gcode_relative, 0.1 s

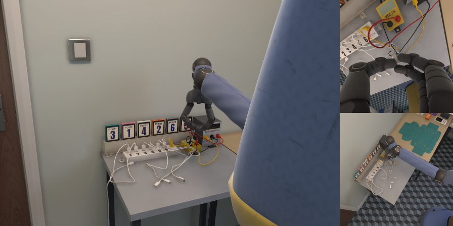R 780 -547 155, -3 4 -100, -80 -60 0, 0, tips 0 -11 159, 15 11 161, -15 5 160. Base. Camera 48 349 602, 67 -67 -31, -70 -72 4

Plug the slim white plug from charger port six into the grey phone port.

G91 G1 X8.4 Y-1.5 Z6.7 A-1.1 B-1.4 C1.4 S0.0
